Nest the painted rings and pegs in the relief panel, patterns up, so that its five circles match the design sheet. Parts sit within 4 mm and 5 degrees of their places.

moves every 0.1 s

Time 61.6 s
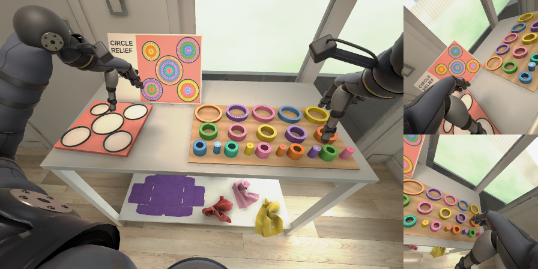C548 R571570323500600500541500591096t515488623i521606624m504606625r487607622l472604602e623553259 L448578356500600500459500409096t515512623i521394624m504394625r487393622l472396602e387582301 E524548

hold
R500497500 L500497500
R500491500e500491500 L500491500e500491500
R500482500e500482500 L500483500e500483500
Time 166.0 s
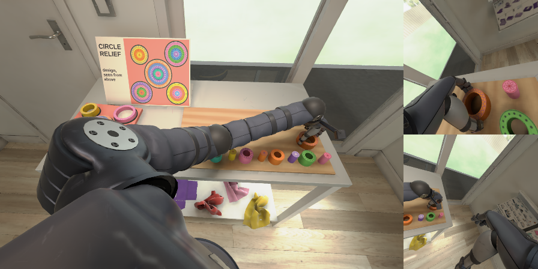C552 R603569286500600500576500565096t515488623i521606624m504606625r487607622l472604602e623551206 L609646358500600500413500450071t515496625i524410626m506410625r490460566l479461559e511606325 E549552

Lt500502500i500503500m500503500
Lt500504499i500503500m500505500
Li500503500
Lt500497500
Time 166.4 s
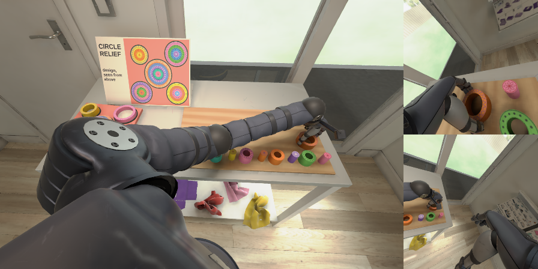C552 R603569286500600500576500565096t515488623i521606624m504606625r487607622l472604602e623551206 L609646358500600500413500450073t515500624i524411626m506413625r490460566l479461559e511606325 E549552

Lt501487501i500504500m500505499r500500498l500500499
Lt501479500i499508500m500509499r500500497l500500497
Lt501480500i499509500m500510499
L500499499t500480499i499510500m500511499r500500497l501500497
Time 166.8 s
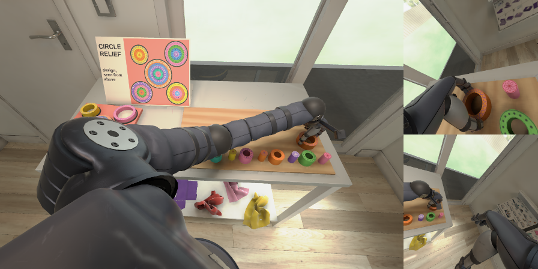C552 R603569286500600500576500565096t515488623i521606624m504606625r487607622l472604602e623551206 L609646358500600500413500450067t515495625i524413626m506414625r491460563l479461557e511606325 E549552

L500497499i499511499m500511498r500500497
L500488500l500499498
L500478500r500500497l500500498
L500468500
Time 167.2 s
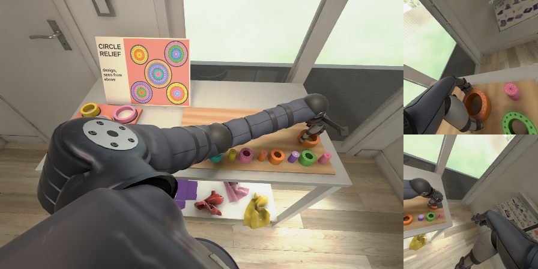C552 R603569286500600500576500565096t515488623i521606624m504606625r487607622l472604602e623551206 L609641357500600500413500450067t515496625i524414625m506415625r491460560l479460554e511605326 E549552

L500465500i500509500r499499497l500499498
L500475501
hold
Li499509500r500499499l500499499
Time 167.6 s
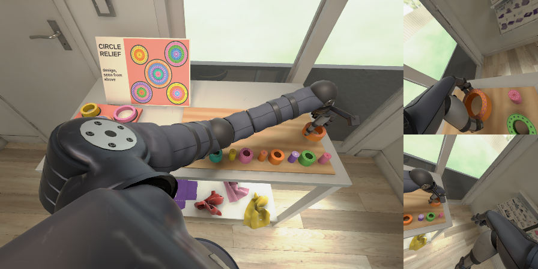C552 R603569286500600500576500565096t515488623i521606624m504606625r487607622l472604602e623551206 L609631358500600500413500450067t515496625i524414625m506415625r490459557l479459552e513603328 E549552

L500500500
L498500500
L488500506500499500500t501480499m500510499r500499499l500500499
L475500514500497500500
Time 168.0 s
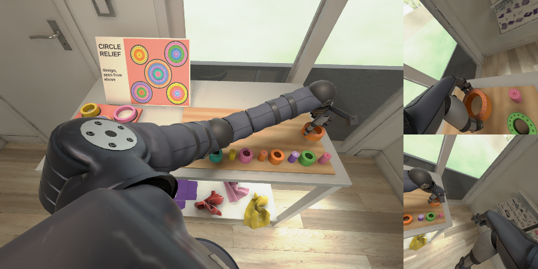C552 R603569286500600500576500565096t515488623i521606624m504606625r487607622l472604602e623551206 L607631359500600500413500450067t515496625i524414625m506415625r490458557l478458551e511603329 E549552

L461501520500495500500
L453501524500494500500
L449501524499493500500
L449500523499493500500
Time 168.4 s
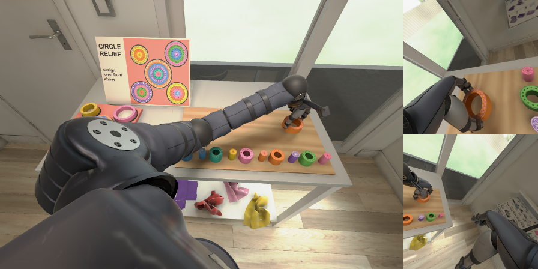C552 R603569286500600500576500565096t515488623i521606624m504606625r487607622l472604602e624551205 L589632368501600500418500442067t515496625i524413625m506414625r490458556l478458551e496609333 E549552

L449501521500493501500
L448501520500492501500e457504509
L447501518500492501500
L447500517500492500500
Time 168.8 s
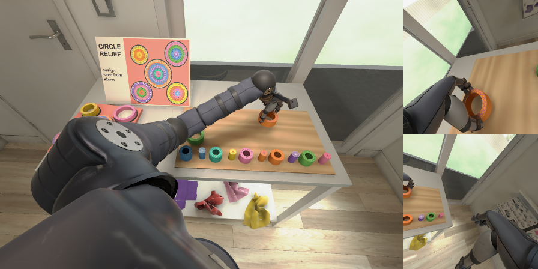C552 R603569286500600500576500565096t515488623i521606624m504606625r487607622l472604602e623551206 L566632377500600500425500434067t515496625i524413625m506414625r490458556l478458551e477612336 E549552

L447501515499492500500
L446501514499492501500
L445501512500491501500
L445500510500491501500
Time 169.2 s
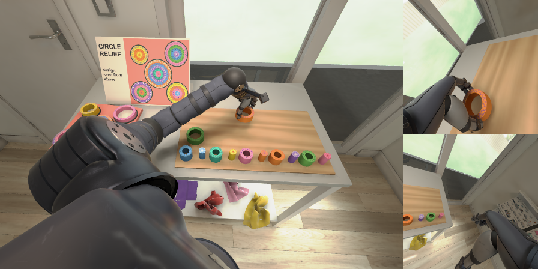C552 R603569286500600500576500565096t515488623i521606624m504606625r487607622l472604602e623551206 L543632383500600500434500425067t515496625i524413625m506414625r490458556l478458551e457612336 E549552

L445500508500491501500
L445501506499491500500
L445501503499491500500
L445501502500490501500
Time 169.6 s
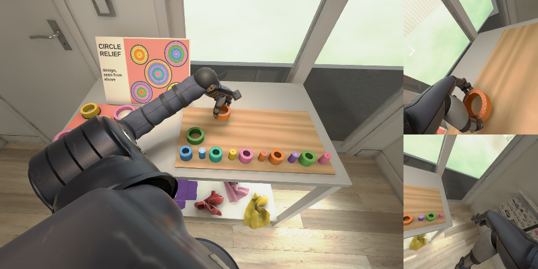C552 R603569286500600500576500565096t515488623i521606624m504606625r487607622l472604602e623551206 L520633385500600499445500417067t515496625i524413625m506414625r490458556l478458551e437609331 E549552

L444501500500490501500
L444501498500490501500
L445501496500489501500
L445501494500488501500
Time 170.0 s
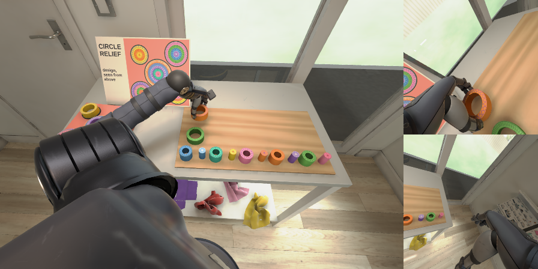C552 R603569286500600500576500565096t515488623i521606624m504606625r487607622l472604602e624551206 L496633385500600500458500409067t515496625i524413625m506414625r490458556l478458551e420606320 E549552

L444501492499488500500
L444501490499488500500
L445502488500488501500
L446502486500487501500
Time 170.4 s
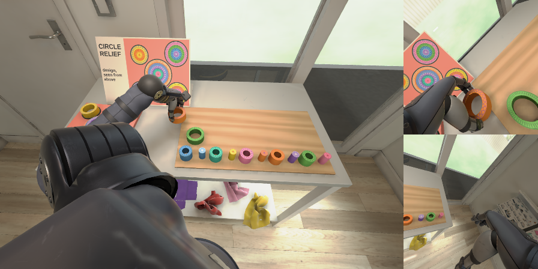C552 R603569286500600500576500565096t515488623i521606624m504606625r487607622l472604602e624551206 L472633381500600500475500403067t515496625i524413625m506414625r490458556l478458551e411608303 E549552

L446502484499487501500
L446502482499487501500
L447502480500486501500
L448502479500486501500
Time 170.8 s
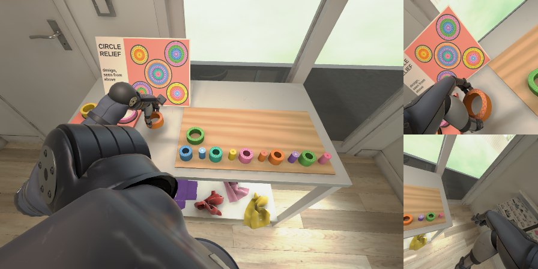C552 R603569286500600500576500565096t515488623i521606624m504606625r487607622l472604602e624551206 L449634373500600500494500400067t515496625i524413625m506414625r490458556l478458551e406609284 E549552

L449501478499486500500
L450501477499486500500
L451501475500486500500
L451501474500486501500
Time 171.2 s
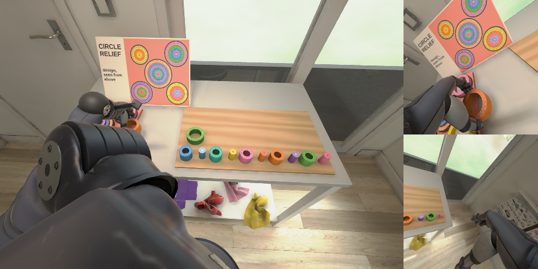C552 R603569286500600500576500565096t515488623i521606624m504606625r487607622l472604602e624551206 L428634364501600499515499401067t515496625i524413625m506414625r490458556l478458551e406608266 E549552

L454501474499486501500
L459501476499487501500e513506473
L468503480500490500500e516509479
L477504485500493500500e511505484
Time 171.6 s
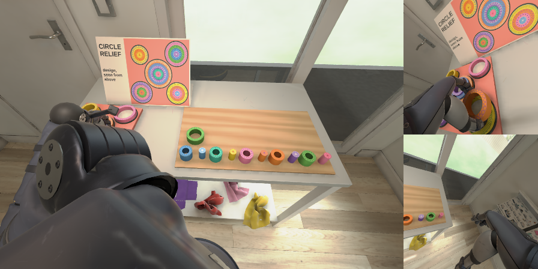C552 R603569286500600500576500565096t515488623i521606624m504606625r487607622l472604602e624551206 L410635353500600499533499406067t515496625i524413625m506414625r490458556l478458551e411610254 E549552

L487502492
hold
L500500500500499500500
hold
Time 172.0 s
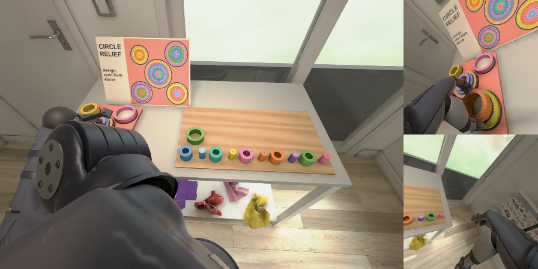C552 R603569286500600500576500565096t515488623i521606624m504606625r487607622l472604602e624551206 L407635351500600499536499407067t515496625i524413625m506414625r490458556l478458551e412610252 E549552

hold
L500504499500499501500
L500509499500496502500
L500508499500490502500
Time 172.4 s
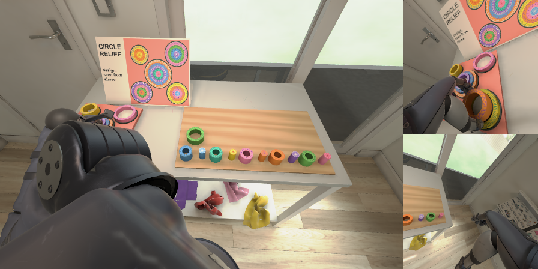C552 R603569286500600500576500565096t515488623i521606624m504606625r487607622l472604602e624552206 L407637351499600499539500408067t515496625i524413625m506414625r490458556l478458551e413611252 E549552

L501504500500484501500
L501502500500482500500
L501502500500481500500
L500502500500481500500
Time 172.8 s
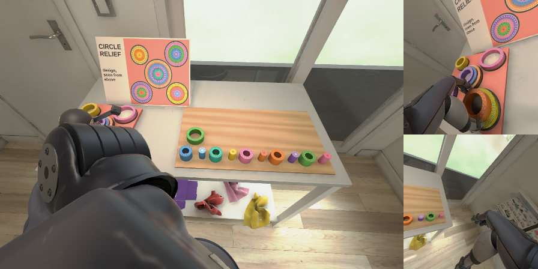C552 R603569286500600500576500565096t515488623i521606624m504606625r487607622l472604602e623551206 L407639351499600499561500421067t515496625i524413625m506414625r490458556l478458551e418617255 E549552

L500504500500482500500
L500506500500489500500
L500508500t502485500i499507500m500508499r500499500
L500506499t501495500i500502500m500503500
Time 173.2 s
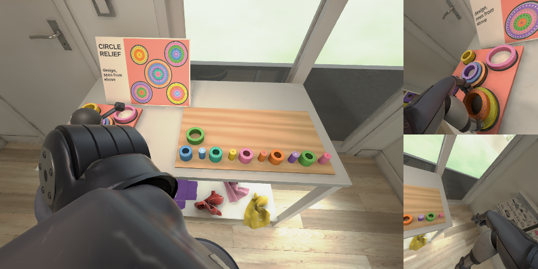C552 R603569286500600500576500565096t515488623i521606624m504606625r487607622l472604602e623551205 L407641351499600499573500432067t515496625i524413625m506414625r490458556l478458551e422620258 E549552

L500503499t500501500i500499500m500499500r500501500
L500502500t499502500i500498500m500498500r500501500
Lt499503500i500497500m500497500
Lt500503500i500496500m500496500
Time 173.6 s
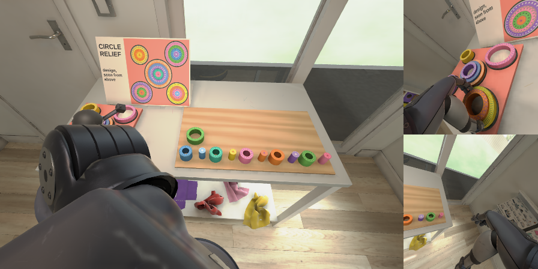C552 R603569286500600500576500565096t515488623i521606624m504606625r487607622l472604602e623551206 L407642351499600499573500432072t515499625i524411625m506412625r490458556l478458551e422620258 E549552

Lt500506500i500492500m500490500r500500503l500501504
Lt500503500m500492500r500501504l500501503
Lt500502500r500501507l501502505
L500499500l500500503
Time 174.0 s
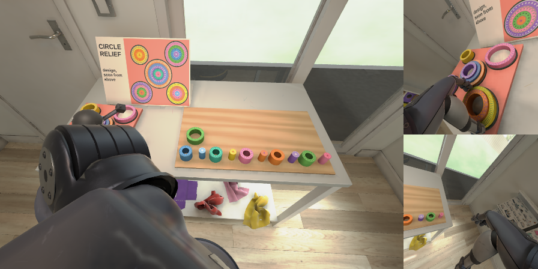C552 R603569286500600500576500565096t515488623i521606624m504606625r487607622l472604602e624552206 L407642351499600499573500432085t515503625i524403625m506403625r490459561l478460554e422620258 E549552

L502490501r500501504l500499503
L508482504500503500500r500500502l500500502
L523485512500509500500r500500502e491497514
L538493519500514500500
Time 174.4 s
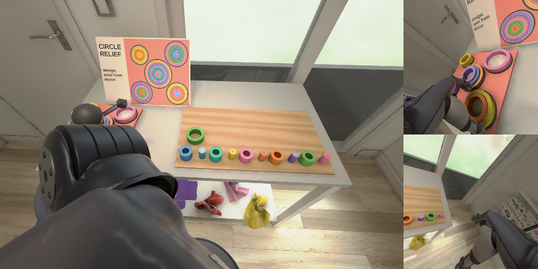C552 R603569286500600500576500565096t515488623i521606624m504606625r487607622l472604602e624552206 L411637353499600499569500428086t515504625i524403625m506403625r490460565l478460558e420620262 E549552

L546497521500517500500l500500501
L548499520500518499500
L548500517500518499500
L549500514500518499500l501501501e499501521
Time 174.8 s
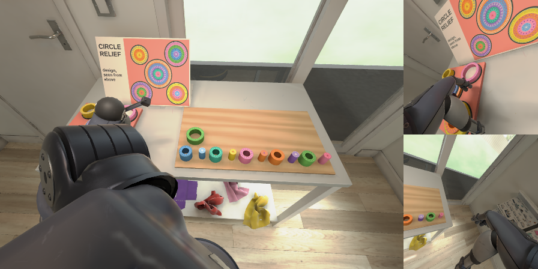C552 R603569286500600500576500565096t515488623i521606624m504606625r487607622l472604602e623551206 L431637362499600499548500413086t515504625i524403625m506403625r490460566l478460559e420621271 E549552

L549500512500518500500
L549500510500518500500
L549500508500518499500
L549500505500518499500
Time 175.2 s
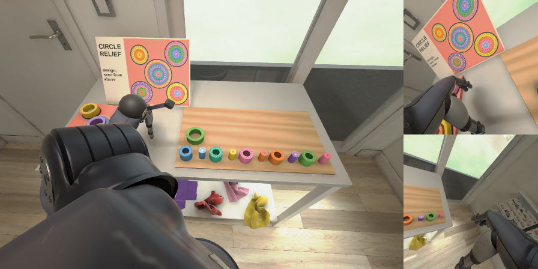C552 R603569286500600500576500565096t515488623i521606624m504606625r487607622l472604602e623551206 L453637366498600499523500403086t515504625i524403625m506403625r490460566l479461559e420622280 E549552

L549500502501518499500
L549500501501518499500
L549500498500518499500e505500522
L548500496500517499500
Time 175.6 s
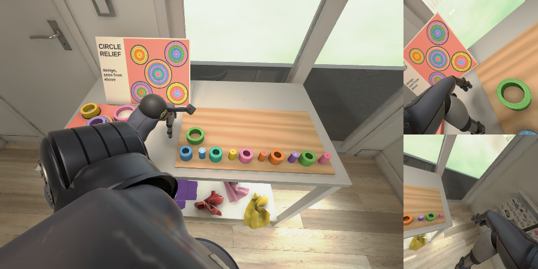C552 R603569286500600500576500565096t515488623i521606624m504606625r487607622l472604602e623551206 L474637366499600500497500400086t515504625i524403625m506403625r490460566l479461559e423622289 E549552

L545500495500516499500
L541501494500515499500
L533501494500513499500
L524501495499509499500
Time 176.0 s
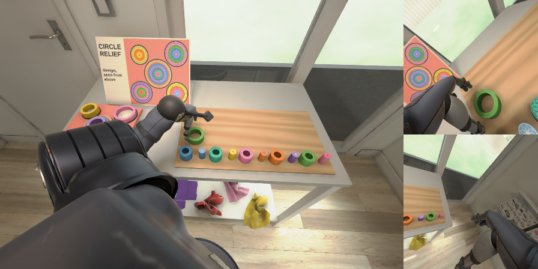C552 R603569286500600500576500565096t515488623i521606624m504606625r487607622l472604602e623551206 L491637364499600500475500403086t515504625i524403625m506403625r490460566l479461559e426623297 E549552

L513501497499505499500
hold
hold
hold
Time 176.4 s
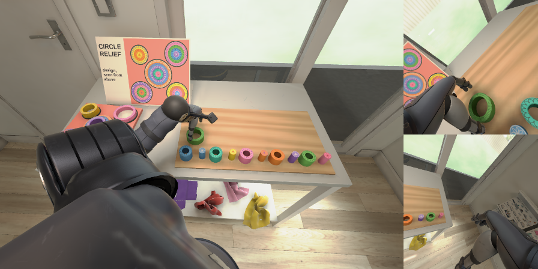C552 R603569286500600500576500565096t515488623i521606624m504606625r487607622l472604602e623551206 L495637363500600500471500404086t515504625i524403625m506403625r490460566l479461559e428623298 E549552

hold
L500509500
L500517499
L500520499
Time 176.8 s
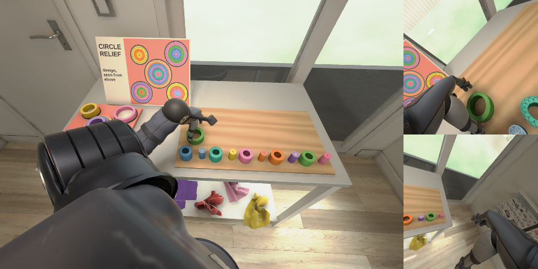C552 R603569286500600500576500565096t515488623i521606624m504606625r487607622l472604602e623551206 L495641363500600499471499404086t515504625i524403625m506403625r490460566l479461559e427624296 E549552

L500518500
L499511500
hold
hold
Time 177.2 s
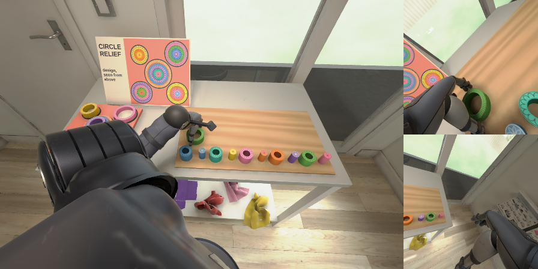C552 R603569286500600500576500565096t515488623i521606624m504606625r487607622l472604602e623551206 L494646363500600500471500404086t515504625i524403625m506403625r490460566l479461559e427624293 E549552

Lt500496500i500504500m500504500
Lt500489500i500511500m500511500
Lt500495501i500502501m500503500
Lt500499500i500501500m500502500
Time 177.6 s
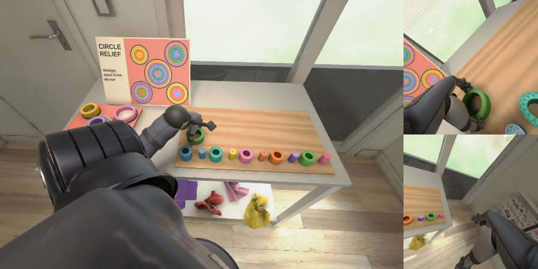C552 R603569286500600500576500565096t515488623i521606624m504606625r487607622l472604602e623551206 L494646363500600500471500404073t515497625i524408626m506409625r490460566l479461559e427624293 E549552

Lt500499500i500501500m500502500
Lt500490500i499507500m500507500r500500498l500500499
Lt501482499i499510500m500510499r500500497l500500497
Lt501480499i499510500m500510499l501500497
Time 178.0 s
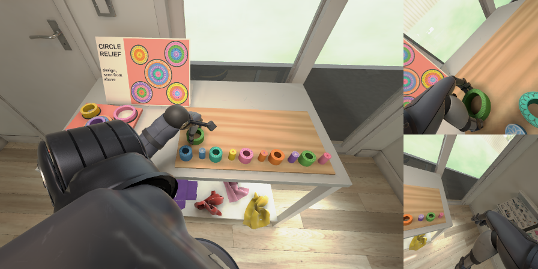C552 R603569286500600500576500565096t515488623i521606624m504606625r487607622l472604602e623551206 L495646363500600500471500404068t515495625i524412626m506412625r490460564l479461557e427624293 E549552

Lt501480499m500510499r500500497
Li499510500m500511499r500500497l501499498
L500497500l500500498
L500488500r500500497l500500498
L500478500t500480499l500500498
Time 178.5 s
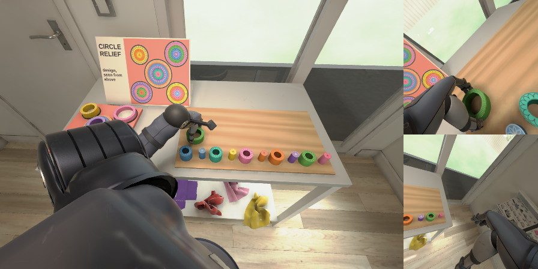C552 R603569286500600500576500565096t515488623i521606624m504606625r487607622l472604602e623551206 L495644363500600500471500404067t516495625i524412626m506412626r491460560l479461554e427624294 E549552

L500468500r499499497l500499498
L500464500
L500476500
Lr500499499l500499499
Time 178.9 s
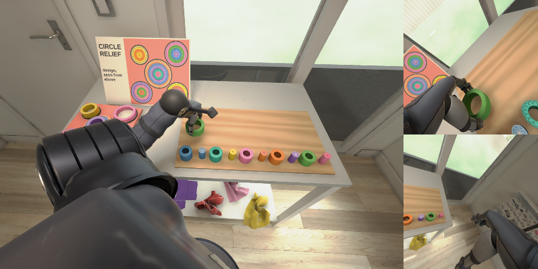C552 R603569286500600500576500565096t515488623i521606624m504606625r487607622l472604602e623551206 L495631363500600500471500404067t515495625i524412626m506412626r490459558l479460552e429623301 E549552

L500499500
hold
L498500501m500511498r500499499l500499499
L488501504500497500500
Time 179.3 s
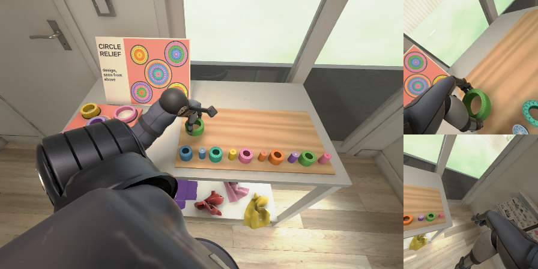C552 R603569286500600500576500565096t515488623i521606624m504606625r487607622l472604602e623551206 L494631364500600500471500404067t515495625i524412626m506412625r490458556l478458551e428623302 E549552

L476501509500494500500
L464501513500492500500
L455501517500491500500
L452502518500490500500e484493485
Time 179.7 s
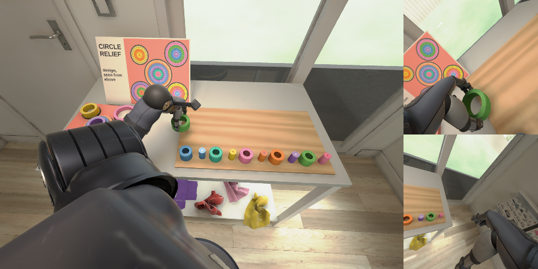C552 R603569286500600500576500565096t515488623i521606624m504606625r487607622l472604602e624551206 L478632370501600499483500401067t515495625i524412626m506412625r490458556l478458551e424621296 E549552

L452502518501490501500
L452502518501491501500
L452502518500492500500
L452501518500492500500
